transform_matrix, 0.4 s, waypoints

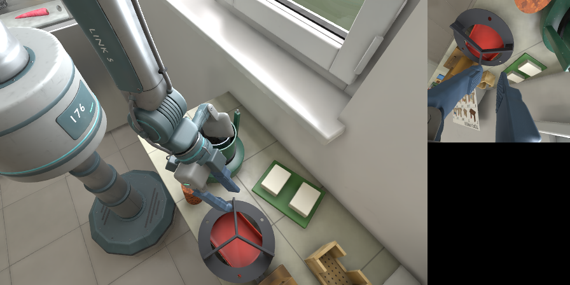R 583 -180 1028, 53 -17 -83, 31 95 1, 32. Camera 568 -369 1510, -6 55 -83, 100 9 -2
matrix: -0.787 0.313 0.532 0.583 0.264 0.950 -0.169 -0.180 -0.558 0.008 -0.830 1.028; gripper: 0.032

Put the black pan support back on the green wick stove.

matrix: -0.755 0.390 0.528 0.593 0.322 0.921 -0.220 -0.236 -0.572 0.003 -0.820 0.965
